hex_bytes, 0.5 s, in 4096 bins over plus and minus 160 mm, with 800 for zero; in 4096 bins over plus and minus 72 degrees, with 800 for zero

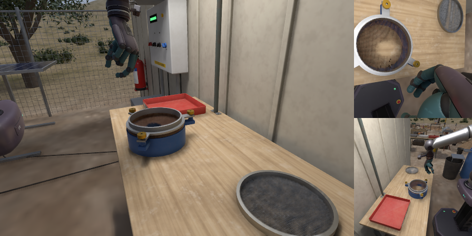R -191 86 613, -60 80 1, 73 55 -40, 35, tips 14 22 124, 24 72 125, 6 72 125, -10 40 66, -22 40 59. Base. Camera 1162, -2 39 92, 100 4 0

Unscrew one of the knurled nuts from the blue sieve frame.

AA166376867B8E099EA38800800800800800800800800800800800800800800800800800800
